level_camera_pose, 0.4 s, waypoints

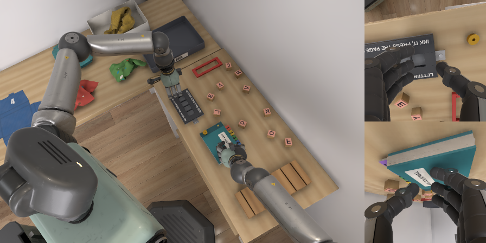R 30 1038 402, -13 74 66, -98 1 -21, 16, tips 0 -18 145, 23 16 147, 0 16 146, -23 16 147. L -196 1014 688, -1 100 -1, -24 1 97, 31, tips 0 25 145, 23 -24 147, 0 -23 146, -23 -23 147. Base. Camera 1892, -14 88 45, 99 15 0
R508759351487574566402501479016t500500500i500500500m500500500r500500500 L451753422499600499476501597031t500500500i500500500m500500500r500500500 B500500500

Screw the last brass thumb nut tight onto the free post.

R508761350487574566402502479016i500505503 L445756431500600500421500561031m500499500r500500499
